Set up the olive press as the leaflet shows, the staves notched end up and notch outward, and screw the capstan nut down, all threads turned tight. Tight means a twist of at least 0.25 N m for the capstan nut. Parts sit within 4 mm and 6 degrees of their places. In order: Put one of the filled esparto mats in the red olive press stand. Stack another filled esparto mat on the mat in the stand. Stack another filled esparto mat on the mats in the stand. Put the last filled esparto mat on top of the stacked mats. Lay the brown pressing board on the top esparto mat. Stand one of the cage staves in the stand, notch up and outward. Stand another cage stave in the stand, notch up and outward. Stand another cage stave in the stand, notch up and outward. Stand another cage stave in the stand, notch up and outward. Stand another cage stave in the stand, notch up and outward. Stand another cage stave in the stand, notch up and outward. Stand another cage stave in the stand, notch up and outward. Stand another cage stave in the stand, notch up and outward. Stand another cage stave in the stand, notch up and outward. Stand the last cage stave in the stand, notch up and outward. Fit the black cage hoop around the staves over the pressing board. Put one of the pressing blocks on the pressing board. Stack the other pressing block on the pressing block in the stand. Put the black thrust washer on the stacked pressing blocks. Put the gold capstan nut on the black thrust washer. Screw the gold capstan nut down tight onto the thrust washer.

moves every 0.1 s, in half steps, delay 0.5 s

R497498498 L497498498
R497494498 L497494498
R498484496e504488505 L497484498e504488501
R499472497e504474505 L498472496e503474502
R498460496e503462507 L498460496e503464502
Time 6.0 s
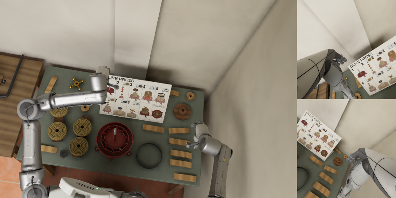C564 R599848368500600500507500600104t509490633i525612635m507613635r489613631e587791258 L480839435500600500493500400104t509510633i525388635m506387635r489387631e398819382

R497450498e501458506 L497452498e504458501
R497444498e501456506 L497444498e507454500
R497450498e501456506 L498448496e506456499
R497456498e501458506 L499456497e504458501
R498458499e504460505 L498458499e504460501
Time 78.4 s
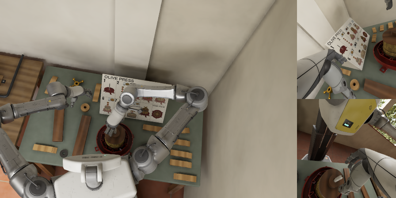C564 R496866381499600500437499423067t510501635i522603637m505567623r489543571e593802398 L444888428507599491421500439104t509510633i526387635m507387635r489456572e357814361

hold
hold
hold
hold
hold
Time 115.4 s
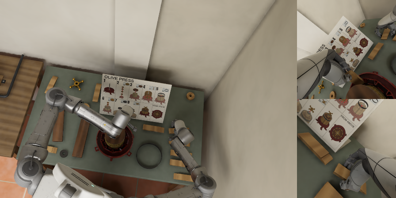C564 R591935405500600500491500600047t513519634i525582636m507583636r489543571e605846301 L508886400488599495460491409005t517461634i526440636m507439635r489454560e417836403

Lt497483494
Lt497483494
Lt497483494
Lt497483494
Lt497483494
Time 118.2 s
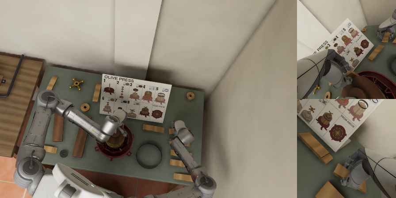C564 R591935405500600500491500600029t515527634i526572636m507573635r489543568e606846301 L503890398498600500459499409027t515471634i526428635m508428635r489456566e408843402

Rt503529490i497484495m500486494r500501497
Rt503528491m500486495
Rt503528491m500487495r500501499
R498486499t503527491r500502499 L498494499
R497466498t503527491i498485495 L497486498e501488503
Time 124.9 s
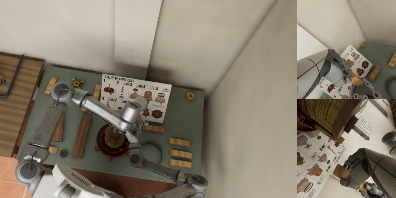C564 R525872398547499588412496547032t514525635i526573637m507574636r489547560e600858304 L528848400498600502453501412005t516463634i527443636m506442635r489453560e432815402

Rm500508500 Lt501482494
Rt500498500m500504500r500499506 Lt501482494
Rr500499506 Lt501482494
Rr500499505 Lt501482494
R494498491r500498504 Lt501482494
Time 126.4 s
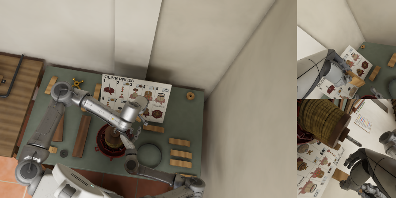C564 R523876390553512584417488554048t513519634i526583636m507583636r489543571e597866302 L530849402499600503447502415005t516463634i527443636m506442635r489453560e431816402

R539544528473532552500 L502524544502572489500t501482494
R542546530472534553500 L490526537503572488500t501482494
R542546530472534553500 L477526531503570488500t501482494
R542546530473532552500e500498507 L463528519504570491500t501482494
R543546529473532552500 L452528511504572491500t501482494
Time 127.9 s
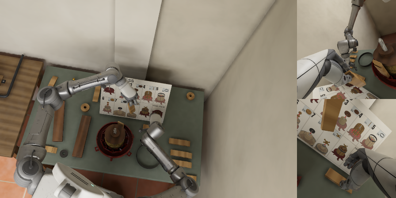C564 R552921408500600500512500599048t513519634i526583636m507583636r489543571e590875303 L511872420522597493437520575005t516463634i526443636m507442635r489453560e410836404

L454514482500526500500t501482494
L481504490t501482494
Lt501482494
Lt501482494
Lt501482494
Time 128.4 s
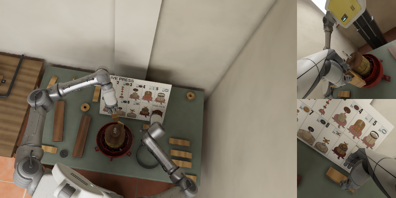C564 R552921408500600500512500599048t513519634i526583636m507583636r489543571e590876303 L486881411522597485480519596005t516463634i526443636m507442635r489453560e399841402

R498508499 L498500492498500499500t500482494
R498528499 L500504478496500495500t500482494
R499546497 L502506468494498494500t500482494
R499554497 L504508464496498495500t500482494m500508496
R498548496 L503510473497498498500t500482494
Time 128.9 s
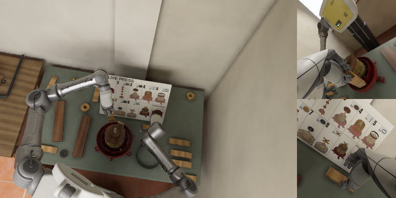C564 R552921408500600500512500599048t513519634i526583636m507583636r489543571e590876303 L484881410520597484482519597005t516463634i526443636m507442635r489453560e398842402

R498532499 L502510487t500482494
R498516499 L499508494t500482494m499507496
L498506499t500482494
L496504499t501482494
L492502502t501482494
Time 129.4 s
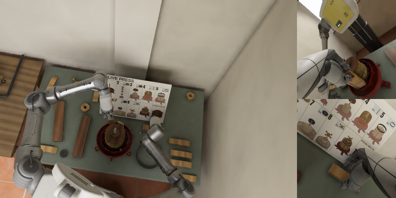C564 R552933408500600500512500599048t513519634i526583636m507583636r489543571e586881302 L486883403524595481482523596005t516463634i526443636m507442635r489453560e395846401

L489500505t501482494
L488498507t501482494
L494500501503500502500t501482494
L504500493507500507500t501482494
L515500484511500512500t501482494
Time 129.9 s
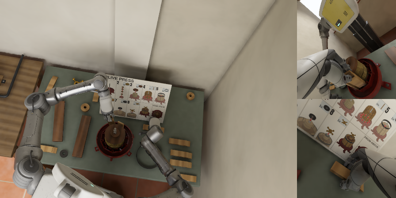C564 R552935408500600500512500599048t513519634i526583636m507583636r489543571e585882301 L485885403524595481482524595005t516463634i526443636m507442635r489453560e395847400

L523502479513500516500t501482495
L527506474514500519500t501482495e539480509
Re503494507 L528510473516500520500t501482494
L523512479514500514500t501482494
L513514487507500507500t501482494
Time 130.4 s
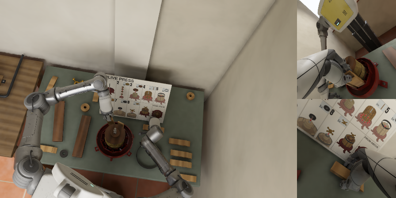C564 R552935408500600500512500599048t513519634i526583636m507583636r489543571e585882301 L485886403519597485481518596005t516463634i526443636m507442635r489453560e396846401

L503512492t501483494
L498504496500500500500t501483494
Lt501483494
R499498497 L499498497t501483494
Lt501483494
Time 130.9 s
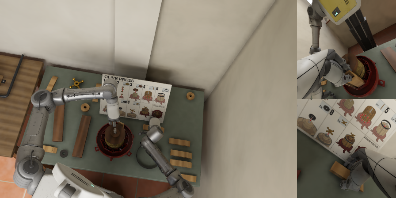C564 R552935408500600500512500599048t513519634i526583636m507583636r489543571e586881302 L491889399505600496479505598005t516463635i526443636m507441635r489453560e404842402

Lt501483494
Lt501483494
Rt501504500i500495500m500496500 Lt500491498i498505498m499504499
Rt501507500i500492500m500492500 Lt500500501i500501500m500501500
Rt502510500i500489500m500490500 Lt500501500i500499500m500499500
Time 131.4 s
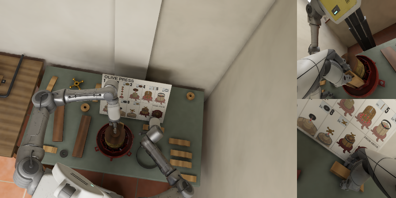C564 R552935408500600500512500599048t513519634i526583636m507583636r489543571e586881301 L492890398505600496479505598005t516463634i526443636m507441635r489453560e405843402

Rt502511500i500493500m500489500
Rt501504500i500493500m500494500 Lt500500499i500499499m500499499
Rt500506498i499495498m499497498 Li500499500m500499500
Rt502519495i498490497m499492496r500500497 Lt499504500i500494500m500495500
Rt503531489i498486495m499487494 Lt499508499i500488500m500490500r500502505
Rt503533488i498485495m499486494r500500497 Lt498509500i499486500m500488500r500503507
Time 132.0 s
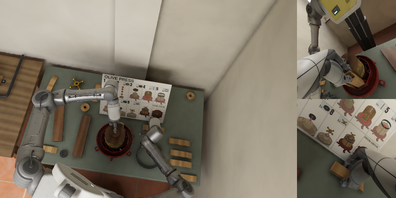C564 R552935408500600500512500599032t514526635i526574636m507574636r489543571e586881301 L492890398505600496479505598008t516465635i526441636m507440635r489453560e405843402

Rt503533488i498483495m499484494r500500497 Lt498510500i499487500m500488500r500503507
Rt503532489r500500497 Lt498510500i500489500m500489500r500501506
Rt503532489i498482495r500500497 Lt499506500m500490501
Rt503532489r500501497 Lt500502500m500490501r500500503
Rt503532489r500501497 Lt500499500m500490501
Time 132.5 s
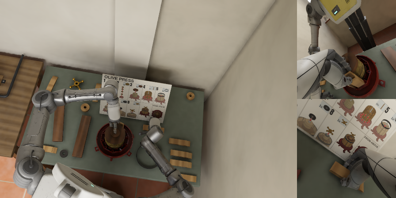C564 R552935408500600500512500599029t515528634i526573635m507573635r489543568e586881301 L492890398505600496479505598025t515472634i526431636m507431635r489455565e405843402

Rt503531489i498483495m500485494r500501497 Lm500490501
Rt502530490 Lm500490501
Rt502530490i498484495r500501498 Lm500490501
Rt502529490m499486494 Lm500490501
R499484497t502529490r500502499 L498494492m500490501
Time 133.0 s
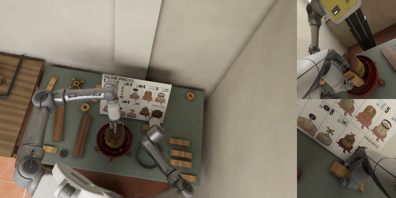C564 R552935408500600500512500599029t515527634i526572636m506573635r489544563e586881301 L491890399505600496479505598042t514480634i526420636m507423635r489457571e405843402

R499462497t502529490 L498486492m500489501
R499432497t502529490 L498466492
R499404497t502530490m500486495 L498442492m501492500
R497386498t502530490 L496420488503502499500
R497382498t502530490e526444529 L491406482506504499500m502494499
R493392493502494497500t502529490 L476410467511506498500m501499500
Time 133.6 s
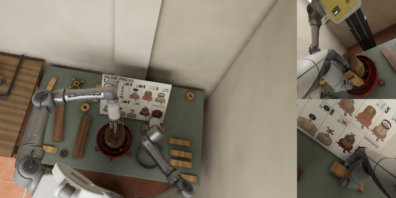C564 R552933408500600500512500599029t515527634i526572636m507573635r489546560e587880302 L491889399505600496479505598044t514480634i526420636m506420636r489457571e404842402

R488410485507486493500t502529490 L458426444518508495500m501503500e455456503
R479438470518472488500t502529490 L446440426523510491500m500506500e445458500
R467470452528458483500t502529490 L443444419524510492500m500506500e442458497
R460492437533448479500t502529490 L454446414520506492500
R460500433536444478500t502529490 L470450411513502492500
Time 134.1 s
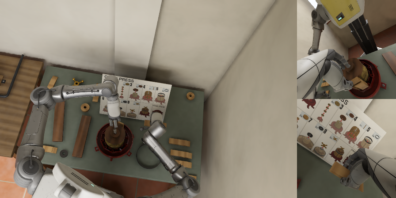C564 R552907408500600501512499599029t515527634i526572636m507573635r489547560e594868305 L490871397505600499480502598047t514480634i526420636m507412635r489457571e402832404

R462504434537442477500t502529490 L501466419497494493500
R463504437537442477500t502529491 L538486439478486497500
R464504438536442478500t502529491 L570508463462478499500
R464506438536444478500t501529491 L589526485454474501500
R465506436536444478500t501529491i498485496 L594538503453472502500
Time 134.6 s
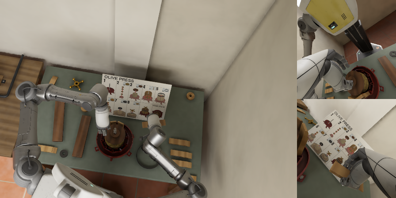C564 R545896398511596525476478595029t515527634i526572636m507573635r489547560e600866289 L478856377513597519486483598044t514479634i526420636m507419636r489457571e389821404

R464504435537442477500t502529491 L595544512453472502500
R463504437537442477500t502529491 L586550511458474501500e551570488
R466504439536442478500t501529491m499487495 L569554505467480500500e542558487
R468504440536442478500t501528491 L543544500479486498500e527544489
R466504439537442477500t501528491i498486496 L518524498
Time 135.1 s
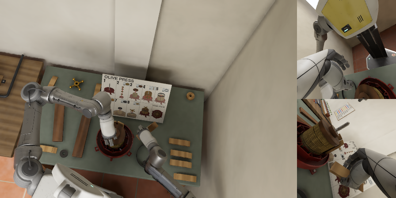C564 R536896383508579561428462558029t515527634i526572636m507573635r489547560e604864267 L493856365512599495469508595044t514479634i526420636m507419636r489457571e402831404

R465504441537442477500t501528491 L503506499498498499500
R467502442535442475500t501528491
R473502451530448479500t501528491
R479502462524458485500t501528491
R485502476515472488500t501528491
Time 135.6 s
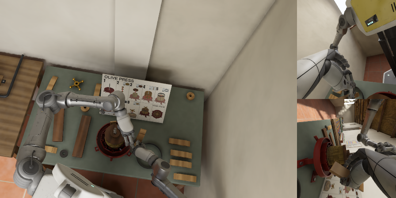C564 R527896367484554583405470501029t515527634i526572636m507573635r489547560e607856257 L512868366513594468453534581044t514479634i526420636m507419636r489457571e411844402

R492502487t501528491
R496500495501496498500t501528491
Rt501528491
R498498499t501528491
Rt501528491 L498504496t501497500i499505500m500504500
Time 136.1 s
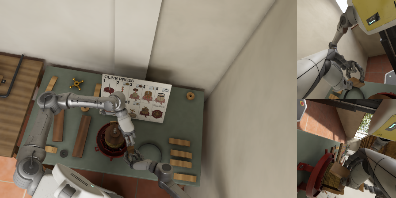C564 R519896355455535582411494454029t515527634i526572636m507573635r489547560e609850259 L512868366513594468453534581044t514479634i526420636m507419636r489457571e411844402

Rt501528491 L500516493501500498500t501495500i499506500m500506500
Rt501528491 L502526489i500506500
Rt501528491 L503530488t501496500i500506500m500506500
Rt501528491 L503530488t501496500i500506500m500506500
Rt501528491 L502528489t501496500i500506500m500506500
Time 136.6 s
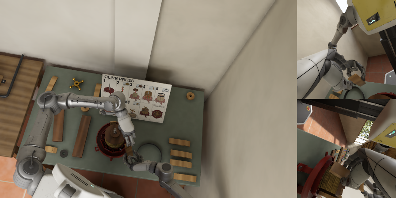C564 R518896354453535581413496451029t515527634i526572636m507573635r489547560e609850260 L512868366513594468453534581044t514479634i526420636m507419636r489457571e411844402

Rt501528491 L498520492t501496500i500506500m500506500
Rt501528491 Lt501496500i500506500m500506500
Rt501528491 L497500498t501496500i500506500m500506500
Rt501528491 Lt501496500i500507499m500506499
Rt501528491 Lt501496500i500507499m500506499
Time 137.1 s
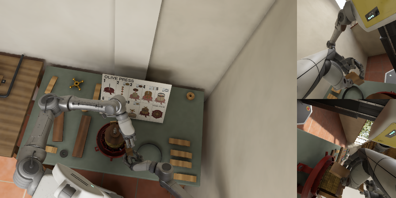C564 R518896354453535581413496451029t515527634i526572636m507573635r489547560e609850260 L513876364514594468453534582027t515473634i525430636m507429636r489457571e412849400

Rt501528491 Lt501495500i500505500m500506500
Rt501528491 Lt501495500i500499500
Rt501528491 Lt500499500i500501500m499500500
Rt501528491 Lt500494498i499505498m499503498r500500499
Rt501528491 Lt501488496i498508497m499506496r500500497
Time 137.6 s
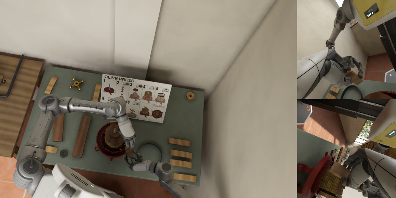C564 R518896354453535581413496451029t515527634i526572636m507573635r489547560e609850260 L513878363514594468453534581012t516467634i526439636m507438635r489457571e411850400

Rt501528491 Lt501483494i498509496m499509495
Rt501528491 Lt501484495i498508497r500500497
Rt501528491 Lt501484494i498509497r500500497
Rt501528491 Lt501484495r500500497
Rt501528491 Lt501484495r500500497
Rt500515497i499493498m499493498 Lt501484495r500499497
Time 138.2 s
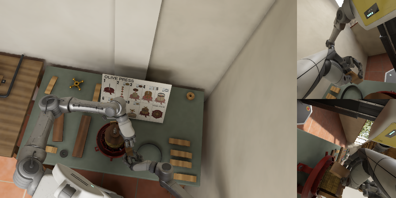C564 R518896354453535581413496451029t515527634i526572636m507573636r489547560e609850260 L513878363514594468453534581005t516463634i526442635m506441635r489457569e411850400

Rt500499500i500499500m500499500 Lt501484495r500499497
Ri500501500m500501500 Lt500484495r500499497
Lt500484495
Rt500501500i500501500m500501500 Lt500484495m500508497r500499498
Rt500500499i500501500m500501500 Lt500484495
Rt499496500i500506500m500505500 Lt500484495r500498499
Rt499493499i500508499m500508499r500498505 Lt500483494
Rt499494500i499508500r500497507 Lt500483494
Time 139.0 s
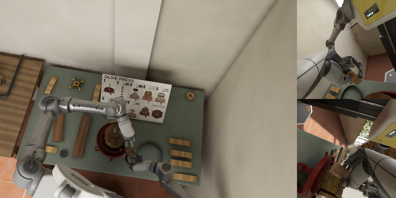C564 R518896354453535581413496451033t514524634i526573636m507574636r489547560e609850260 L513878363514594468453534581005t516463634i526442635m506442635r489455562e411850400

Rt500497500i499504500r500497507 Lt500484495
Rr500499506 Lt500484495
Rt500501500 Lt499484495
R501496491r500500503 Lt499484495
R509490479 Lt499484495
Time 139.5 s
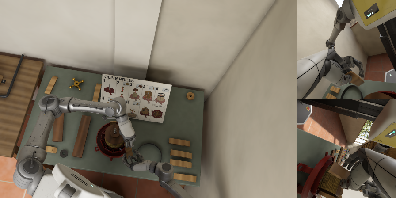C564 R518896354453535581413496451047t513519634i526581635m507581635r489545564e609850260 L513878363514594468453534581005t516463634i526442636m506442635r489453560e411850400

R518484466499502502500 Lt499484495
R529480457496504502500 Lt499484495m500508496
R539488470490516508500 L503498502503494502500t499484495
R547504505478534514500 L517500511506482506500t499484495
R554516531471548519500 L533502522508468510500t499484495
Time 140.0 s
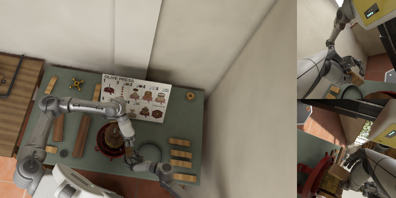C564 R519895352453535581413496451048t513519634i525583636m507583635r489543571e610848258 L513878363514594468453534581005t516463634i526442636m506442635r489453560e411850400

R557520540467554521500 L548502532512452515500t499484495
R556520542464554522500 L553502535515442517500t499484495
R556518542464554522500 L548502536515440517500t499484495
R556518542467556521500 L538500537515440517500t499484495
R558518543467556521500 L531500537517438518500t499484495
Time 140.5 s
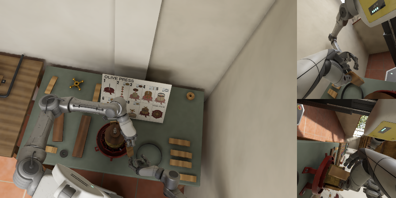C564 R531895350467544584406481473048t513519634i525583636m507583635r489543571e609843245 L517878366513595473442529576005t516463634i526442636m507442635r489453560e412848401

R558518543465556520500 L520500535517438518500t499484495
R559518544465554520500 L511500534517440518500t499484495
R558518546467554521500 L502502533517440518500t499484495
R560516547467556521500 L492502533517440518500t498484495i498508497
R560518547465556520500 L481500533517440518500t498484495
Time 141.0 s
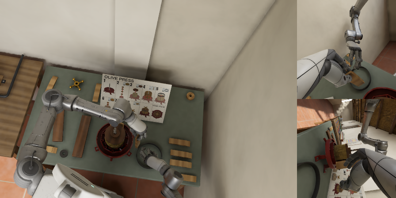C564 R549902361495567574412462529048t513519634i525583636m507583635r489543571e605851241 L529880377504600491407507536005t516463634i526442636m507442635r489453560e418837403

R562516548465554520500 L472498532517438518500t498484495
R562516548465554520500 L472500527515446517500t498484495
R562518548465554520500 L477500521512460515500t498484495
R563520549465554520500 L482498512508474510500t498484495
R564518548465554520500 L489498505t498484495
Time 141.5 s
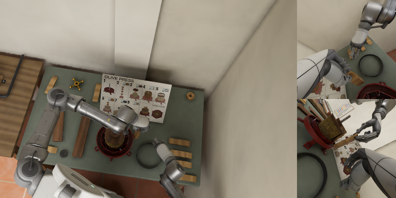C564 R566908372510588547446465577048t513519634i525583636m507583635r489543571e604860248 L529881387487599502402488482005t516463634i526442636m507442635r489453560e424832403

R554524541470546516500 Lt498484494e504488501
R536538529479532510500 Lt498484494
R519536515489520505500 Lt498484494
R506516506 Lt498484495
R499500502498502499500 Lt498484495
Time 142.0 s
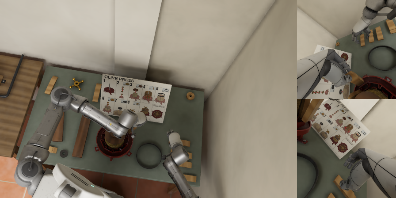C564 R583915383505599511495489599048t513519634i525583636m507583635r489543571e605863267 L524881392476597504415481451005t516463634i526442636m507442635r489453560e428830402

Lt498484495
R497498498 Lt498484495
R497510498 L491500496t498484494m499508495
R498528499 L482504491502500497500t498484494
R498544499 L476508486t498484494
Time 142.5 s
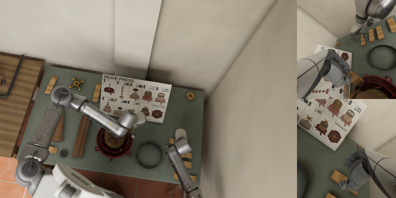C564 R589921387500600500512500599048t513519634i525583636m507583635r489543571e603866275 L524881392476597505415481451005t516463634i526442636m507442635r489453560e428828403

R497554501 L471510486t498484495
R496548499 L477510487501502498500t497484495
R497530498 L487512494t497484495
R499514497 L497510498t497484495
L498506499t497484495m499508496
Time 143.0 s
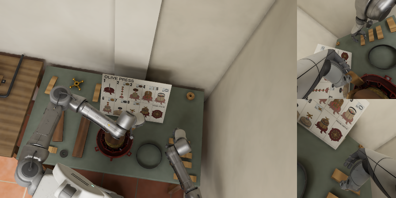C564 R589927387500600499512501599048t513519634i525583636m507583635r489543571e601869275 L521882391477597506415483451005t516463634i525442636m508442635r489453560e425830403

L501502498t497484494
L505500496t497484494
L508500496t497484494
L511500495t497484495
L502500497499500497500t497484495
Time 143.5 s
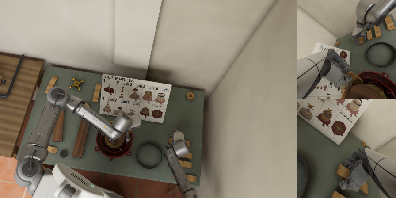C564 R589935387500600500512500599048t513519634i525583636m507583635r489543571e599873275 L518885389478597506414484451005t516463634i525442636m508442635r489453560e423832403

L488498499499500490500t497484495
L475498505497500483500t497484495
L466502504496500478500t497484495
L462506506494500477500t497484495
L462512506494500477500t497484495
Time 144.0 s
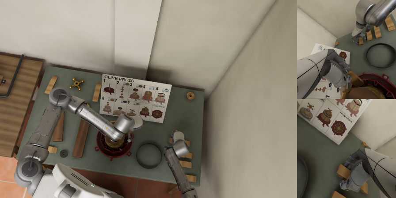C564 R589935387500600500512500599048t513519634i525583636m507583635r489543571e599873275 L521886389478597506414484451005t516463634i525442636m508442635r489453560e424833403

L468514505496500481500t497484495
L480516501498500489500t497484495
L488512499t497484494
L496506499t497484494
Lt497484494
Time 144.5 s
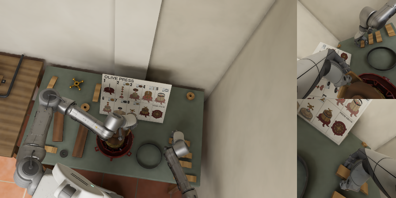C564 R589935387500600500512500599048t513519634i525583636m507583635r489543571e599873275 L514887390497600502412498452005t516463634i525442636m508442635r489453560e407841403

Lt497484495
Lt497484495
Lt496484495i499507497
Lt496484495
Rt501503500i500496499m499497500 Lt498492498i499504499m499504498
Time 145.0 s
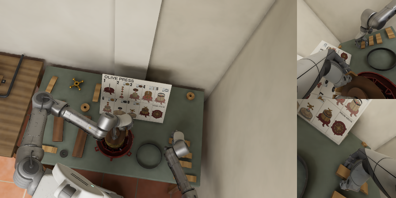C564 R589935387500600500512500599048t513519634i525583636m507583635r489543571e599873275 L511890391502600501412502452005t516463634i525442636m508442635r489453560e402845401

Rt501507500i500492499m499493500 Lt500500499i499500500m500501500
Rt502510500i500489500m500490500 Lt500501500i499499500m500499500
Rt502511500i500489500m500489500
Rt500501500i500500501m501500500 Lt500500499i500499500m500499500
Rt501511497i499497498m500497498r500500499 Lt500501500i500498500m500499500
Rt502523493i499492497m499492496r500500497 Lt499504500i500495500m500495500
Rt503530489i498486495m499486494 Lt499508500i500489500m500489500r500502505
